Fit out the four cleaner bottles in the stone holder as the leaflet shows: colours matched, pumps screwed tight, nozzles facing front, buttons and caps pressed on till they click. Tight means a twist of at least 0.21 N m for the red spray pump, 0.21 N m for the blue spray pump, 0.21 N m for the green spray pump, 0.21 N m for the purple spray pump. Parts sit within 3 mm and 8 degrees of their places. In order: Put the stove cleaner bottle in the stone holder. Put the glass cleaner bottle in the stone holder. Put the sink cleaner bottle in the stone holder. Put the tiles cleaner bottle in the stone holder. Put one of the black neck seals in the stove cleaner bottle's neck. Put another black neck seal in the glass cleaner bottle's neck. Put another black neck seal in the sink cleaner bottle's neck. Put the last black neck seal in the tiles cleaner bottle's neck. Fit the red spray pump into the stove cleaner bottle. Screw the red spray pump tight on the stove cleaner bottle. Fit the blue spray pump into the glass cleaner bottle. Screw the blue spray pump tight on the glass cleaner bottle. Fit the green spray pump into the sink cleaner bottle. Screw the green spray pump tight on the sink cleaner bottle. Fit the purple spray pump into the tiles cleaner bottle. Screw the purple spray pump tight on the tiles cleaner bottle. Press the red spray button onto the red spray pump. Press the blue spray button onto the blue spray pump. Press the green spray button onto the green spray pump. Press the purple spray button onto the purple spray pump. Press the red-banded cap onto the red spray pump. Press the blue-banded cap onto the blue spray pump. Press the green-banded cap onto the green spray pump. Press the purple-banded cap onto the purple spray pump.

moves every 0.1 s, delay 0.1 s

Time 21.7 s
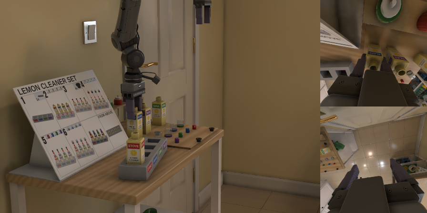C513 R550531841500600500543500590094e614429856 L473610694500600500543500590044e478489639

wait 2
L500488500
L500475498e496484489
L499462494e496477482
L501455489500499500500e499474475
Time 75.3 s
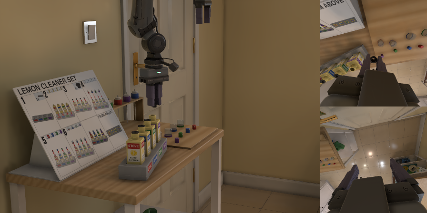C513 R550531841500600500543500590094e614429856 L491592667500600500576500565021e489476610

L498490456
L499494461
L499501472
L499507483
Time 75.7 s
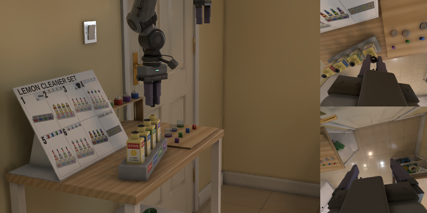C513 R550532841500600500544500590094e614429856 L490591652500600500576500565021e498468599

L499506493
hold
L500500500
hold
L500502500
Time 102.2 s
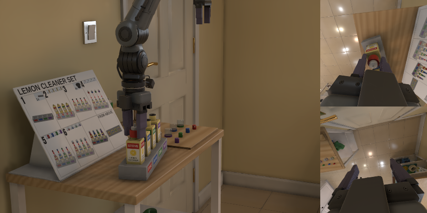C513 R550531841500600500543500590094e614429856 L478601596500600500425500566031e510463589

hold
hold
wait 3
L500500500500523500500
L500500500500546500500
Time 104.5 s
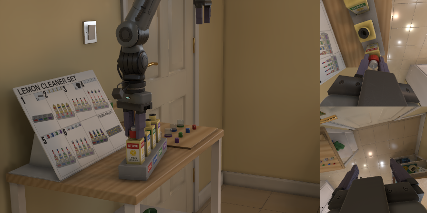C513 R550531841500600500543500590094e614429856 L478601596500600500556500417030e510463590

L501500500500553500500
L500500500500553500500
L500500500500554500500
L500500500500554500500
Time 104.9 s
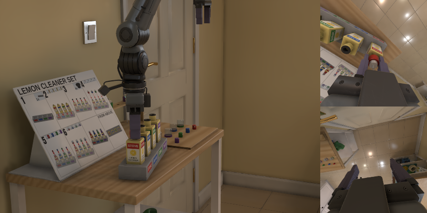C513 R550531841500600500543500590094e614429856 L478601596500600500478500402030e510463590

L500500500500553500500
L500500500500553500500
L500500500500553500500
L500500500500554500500
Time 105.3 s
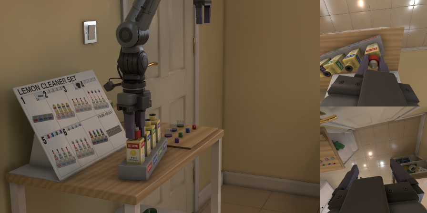C513 R550531841500600500543500590094e614429856 L478601596500600500420500440030e509463590

L500500500500553500500
L500500500500550500500
L500500500500531500500
hold
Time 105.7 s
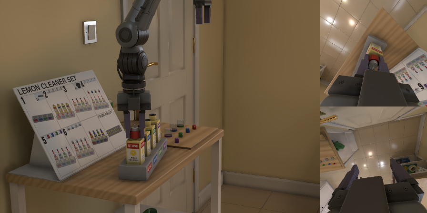C513 R550531841500600500543500590094e614429856 L478601596500600500401500511030e509463590

hold
hold
L500500500500500500510
hold
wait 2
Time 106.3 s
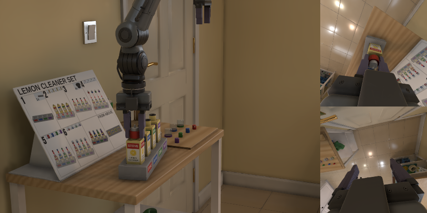C513 R550531841500600500543500590094e614429856 L478601596500600500401500514040e509463590

hold
hold
L500500500500488500500
L500500500500467500500
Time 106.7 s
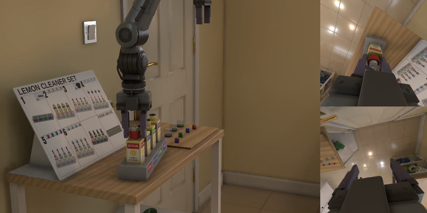C513 R550531841500600500543500590094e614429856 L478601596500600500400500500040e509463590

L500500500500452500500
L500500500500447500500
L500500500499446500500
L500500500499447500500
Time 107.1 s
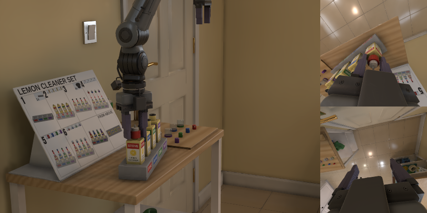C513 R550531841500600500543500590094e614429856 L478601595500600500424500435040e510463590

L500500500500447500500
L500500500500446500500
L500500500500446500500
L500500500500447500500
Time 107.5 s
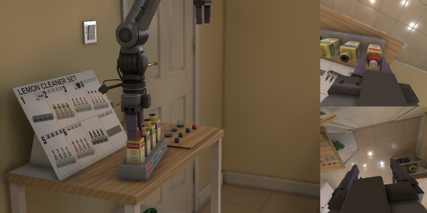C513 R550531841500600500543500590094e614429856 L478601596500600500495500400040e510464590

L500500500500447500500
L500500500500447500500
L500500500500447500500
L500500500500447500500
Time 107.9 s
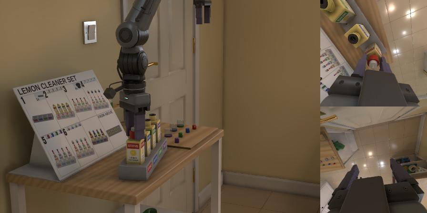C513 R550531841500600500543500590094e614429856 L478601596500600500569500428040e510464589

L500500500500447500500
L500500500500446499500
L500499500500446499500
L500500500499447500500
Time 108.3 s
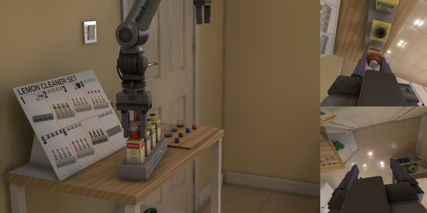C513 R550531841500600500543500590094e614429856 L478601596501600501600499501040e510464589

L501500499499447500500
L500500501500446500500
L500500500500446500500e498497501
L500500500500447500500
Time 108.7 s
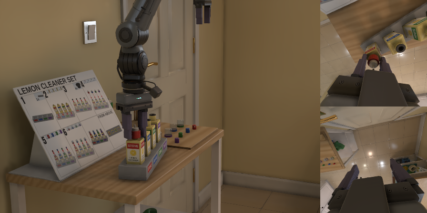C513 R550531841500600500543500590094e614429856 L478601596500600500560500580040e510464590

L498499500500447500500
L501500499500447499500
L500501500500447500500
L500500500500447500500
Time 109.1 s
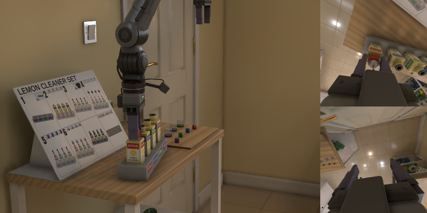C513 R550531841500600500543500590094e614429856 L478601595500600500483500599040e510464590

L500500500500446500500
L500500500500446500500
L500500501500459500500
L500500500500481500500
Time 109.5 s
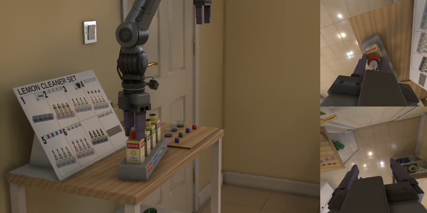C513 R550531841500600500543500590094e614429856 L478601596500600500425500567040e510464589

L500500500500495500500
hold
L500500500500500500473
hold
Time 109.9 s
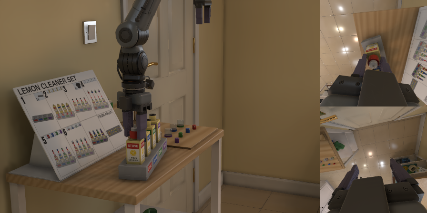C513 R550531841500600500543500590094e614429856 L478601596500600500424500565040e510464589

hold
hold
hold
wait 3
L500500500500521500500
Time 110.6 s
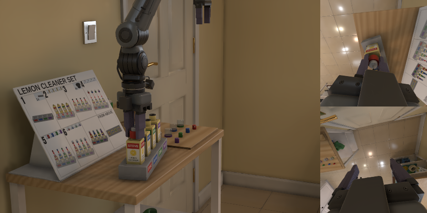C513 R550531841500600500543500590094e614429856 L478601595500600500424500565030e510464589

L500500500500541500500
L500500500500547500500
L500500500500548500500
L500500500500548500500
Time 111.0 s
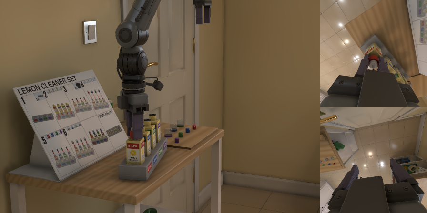C513 R550531841500600500543500590094e614429856 L478601595500600500472500596030e510464590

L500500500501548500500
L500500500501548500500
L500500500500548500500
L501500500500548500500
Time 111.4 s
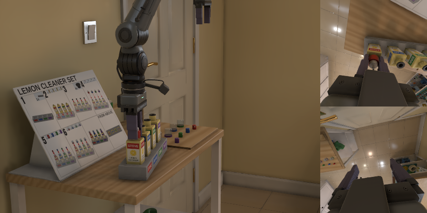C513 R550531841500600500543500590094e614429856 L478601595500600500544499590030e510464590

L501500500500547500500
L500500500500541500500
L500500500500535500500
L500500500500533500500
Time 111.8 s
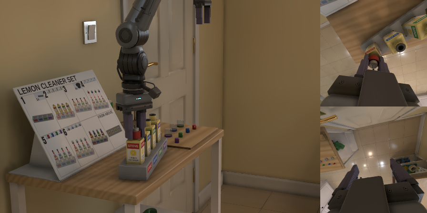C513 R550531841500600500543500590094e614429856 L478602595500600500592500538030e510464590

L501500500500531500500
L501500500500520500500
hold
L500500501
